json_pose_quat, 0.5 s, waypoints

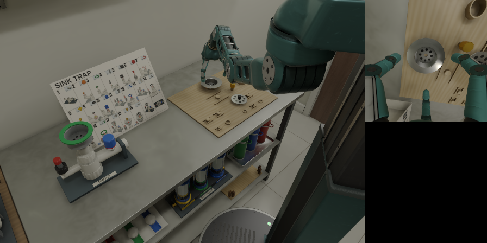R 349 -563 95, -1 1 -100, -64 77 1, 119, tips 0 -68 153, 58 34 152, -59 34 152. Base. Camera 171 529 783, 21 -70 -68, -96 -27 -2
{"arm": {"position": [0.349, -0.563, 0.095], "rotation": [0.001, 0.339, -0.941, -0.005], "gripper": 0.119, "thumb": [0.000, -0.068, 0.153], "index": [0.058, 0.034, 0.152], "middle": [-0.059, 0.034, 0.152]}, "base": [0.000, 0.000, 0.000]}

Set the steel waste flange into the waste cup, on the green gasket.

{"arm": {"position": [0.344, -0.573, 0.092], "rotation": [0.002, 0.339, -0.941, -0.001], "thumb": [0.000, -0.068, 0.152], "index": [0.059, 0.034, 0.152]}, "base": [0.000, 0.000, 0.001]}
